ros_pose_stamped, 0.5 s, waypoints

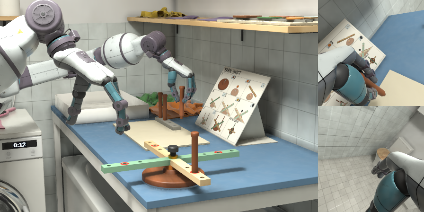R 640 -609 291, 0 0 -100, 87 -49 0, 119, tips 21 -14 152, 30 130 154, 6 130 155. L 859 345 175, 0 1 -100, -99 17 0, 8, tips 21 -44 153, 34 -73 154, 9 -72 154. Camera 795 -1773 547, -1 98 -19, 100 1 -1
right_pose: {position: {x: 0.6400, y: -0.6092, z: 0.2912}, orientation: {x: -0.863, y: -0.505, z: -0.003, w: 0.000}}
right_gripper: {position: 0.1190}
right_thumb: {thumb_x: 0.0213, thumb_y: -0.0136, thumb_z: 0.1519}
right_index: {index_x: 0.0299, index_y: 0.1296, index_z: 0.1536}
right_middle: {middle_x: 0.0057, middle_y: 0.1303, middle_z: 0.1545}
left_pose: {position: {x: 0.8593, y: 0.3449, z: 0.1751}, orientation: {x: -0.643, y: 0.766, z: 0.004, w: 0.004}}
left_gripper: {position: 0.0085}
left_thumb: {thumb_x: 0.0211, thumb_y: -0.0437, thumb_z: 0.1526}
left_index: {index_x: 0.0340, index_y: -0.0731, index_z: 0.1544}
left_middle: {middle_x: 0.0090, middle_y: -0.0720, middle_z: 0.1537}

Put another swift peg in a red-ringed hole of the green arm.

right_pose: {position: {x: 0.6403, y: -0.6091, z: 0.2907}, orientation: {x: -0.863, y: -0.505, z: -0.003, w: 0.001}}
right_thumb: {thumb_x: 0.0212, thumb_y: -0.0135, thumb_z: 0.1519}
right_index: {index_x: 0.0300, index_y: 0.1295, index_z: 0.1536}
right_middle: {middle_x: 0.0057, middle_y: 0.1302, middle_z: 0.1545}
left_pose: {position: {x: 0.8875, y: 0.2203, z: 0.1846}, orientation: {x: -0.640, y: 0.768, z: 0.000, w: 0.007}}
left_gripper: {position: 0.0000}
left_thumb: {thumb_x: 0.0221, thumb_y: -0.0518, thumb_z: 0.1507}
left_index: {index_x: 0.0328, index_y: -0.0671, index_z: 0.1525}
left_middle: {middle_x: 0.0089, middle_y: -0.0688, middle_z: 0.1525}
